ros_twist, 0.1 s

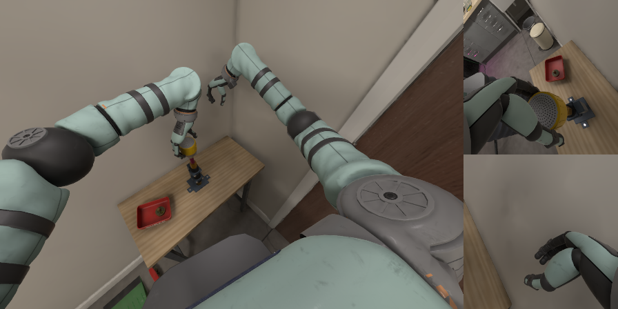R 628 -242 1080, 0 0 -100, 78 62 0, 30, tips 12 18 105, 18 60 105, 4 60 106. L 479 -68 1042, 17 -26 -95, 51 -80 31, 68, tips 12 1 104, 18 -80 105, 4 -79 105. Base. Camera 92 -37 1445, 55 -29 -78, -44 -90 2

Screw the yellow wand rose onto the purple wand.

right_twist: {linear: {x: 0.000, y: 0.000, z: 0.000}, angular: {x: 0.00, y: 0.00, z: 0.00}}
right_gripper: {position: 0.030}
right_thumb: {thumb_x: 0.000, thumb_y: 0.000, thumb_z: 0.000}
right_index: {index_x: 0.000, index_y: 0.000, index_z: 0.000}
right_middle: {middle_x: 0.000, middle_y: 0.000, middle_z: 0.000}
left_twist: {linear: {x: -0.006, y: 0.005, z: 0.007}, angular: {x: -0.06, y: 0.01, z: 2.20}}
left_gripper: {position: 0.067}
left_thumb: {thumb_x: 0.000, thumb_y: 0.000, thumb_z: 0.000}
left_index: {index_x: 0.003, index_y: 0.013, index_z: 0.000}
left_middle: {middle_x: 0.000, middle_y: 0.000, middle_z: 0.000}
cmd_vel: {linear: {x: 0.000, y: 0.000}, angular: {z: 0.00}}
